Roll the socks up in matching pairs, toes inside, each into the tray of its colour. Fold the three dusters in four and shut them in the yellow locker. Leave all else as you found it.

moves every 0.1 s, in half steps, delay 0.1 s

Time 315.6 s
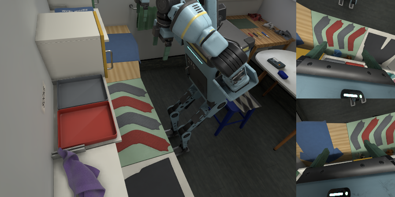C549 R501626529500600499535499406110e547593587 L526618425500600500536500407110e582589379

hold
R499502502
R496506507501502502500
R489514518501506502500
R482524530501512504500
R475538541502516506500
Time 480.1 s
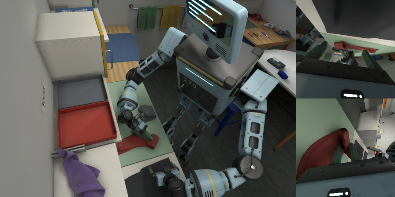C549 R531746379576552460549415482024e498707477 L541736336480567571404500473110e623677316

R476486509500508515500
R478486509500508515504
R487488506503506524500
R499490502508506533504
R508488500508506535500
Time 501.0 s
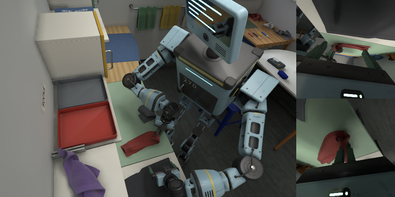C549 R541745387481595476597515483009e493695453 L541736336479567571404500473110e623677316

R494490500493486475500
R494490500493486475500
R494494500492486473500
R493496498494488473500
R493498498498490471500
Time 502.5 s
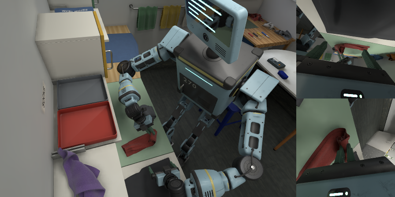C549 R533742386563575479578438511008e484690474 L541736336479567571404500473110e623677316

R489504497510482476500
R489506499510482476500
R489506499510482478500
R489508499512482478500
R489510497512482478500
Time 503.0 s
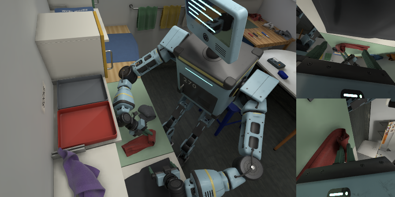C549 R530743386580560498560421516008e488693463 L541736336480567571404500473110e623677316

R489510497510482478500
R491508498508486483500
R498504499503492491500
hold
hold
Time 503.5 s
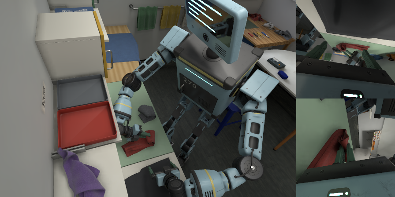C549 R528745385588546514543411516008e494694450 L541736336480567571404500473110e623677316

hold
hold
R498504501499496504500
R498508501497490509510
hold
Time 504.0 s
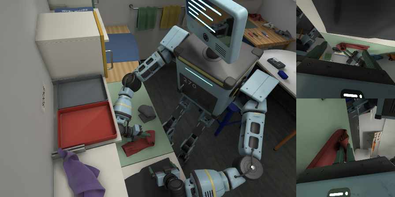C549 R528745385586548516545413518008e494694449 L541736336480567571404500473110e623677316

R502502501501498502506
hold
hold
hold
R500500500500500500509
R500498500
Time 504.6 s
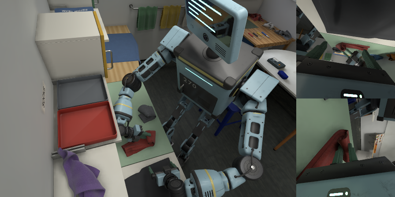C549 R528746385585550518546414520017e494693448 L541736336480567571404500473110e623677316

R498496499500500500507
R488492495496508501500e489492512
R481490491492516500504e481492528
R474486491492520500500
R475484495492522502505
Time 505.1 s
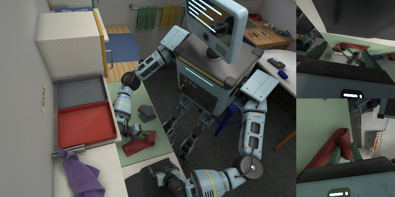C549 R526744384586551511548414519034e492692451 L541736336479567571404500473110e623677316

R485484500488522510500
R498486509484522517505
R506486515483522520500
R511486517485522519504
R513488517485522521500
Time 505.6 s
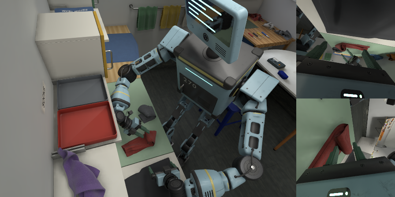C549 R523740385579560487561423518044e485691468 L541736336479567571404500473110e623677316

R516490512485520521504
R517492509487510525500
R517494508490500530503
R514498506493496531500
R514500506495496531503e489480499
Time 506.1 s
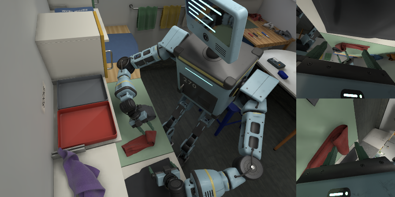C549 R527738389561573469579442518055e482688482 L541736336479567571404500473110e623677316

R514500506495496531500
R512498505495496533500
R512500505496494535500
R509500503496490537504
R507502504496490537500
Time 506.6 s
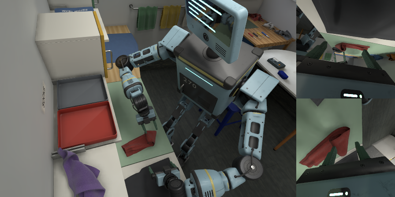C549 R530738390536587466592471524058e480685480 L541736336480567571404500473110e623677316

R506500500496490537500
R504500501496490537500
R504500501498490534500
R502500499498494521500
R500500500500498508503
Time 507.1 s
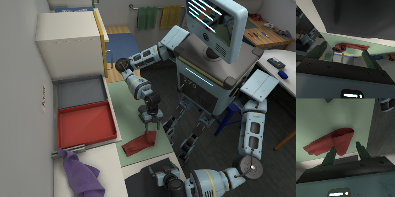C549 R532738390508593465594504534062e481685473 L541736336480567571404500473110e623677316

hold
hold
hold
hold
R499504490501504510500
R499508482500508521504
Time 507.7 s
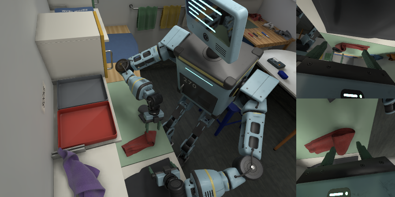C549 R531738390504594465594509534065e481685471 L541736336480567571404500473110e623677316

R500508479499510525500
R497508482501510525504
R494510487501510525500e516506456
R493512492499510523500
R494516495500506515500
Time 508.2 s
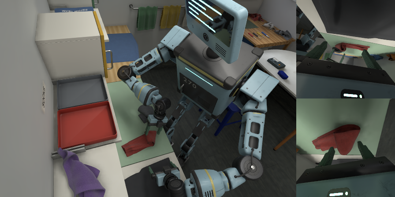C549 R531740386479592466592530526072e486688460 L541736336480567571404500473110e623677316

R498522499
R498526499
R498530501
R496524501
R496518499498500501487
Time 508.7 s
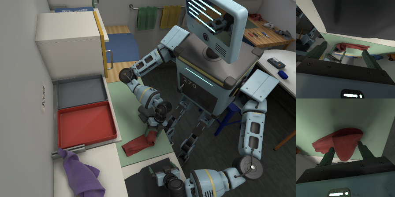C549 R530747385475591467591534524072e488691458 L541736336480567571404500473110e623677316

R498512499
R498508501500500500490
R498504501500500500490
R498504499500500500490
R498504499500500500490
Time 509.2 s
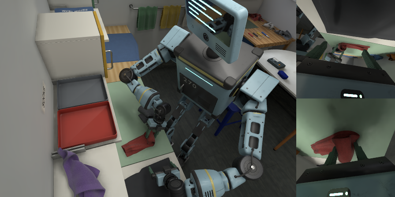C549 R529749385475591466591534524043e488692459 L541736336479567571404500473110e623677316

R498504499500500500490
hold
hold
R500500500500500500490
R500500500500500500490
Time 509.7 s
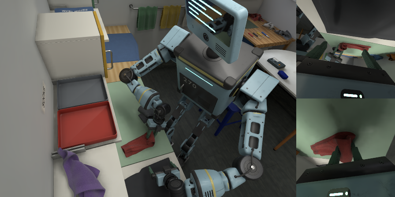C549 R529750385475591466591534524026e488692459 L541736336479567571404500473110e623677316

R500500500500500500495
hold
R500502500500500500491
R498502501500500500491
R500502500500500500493
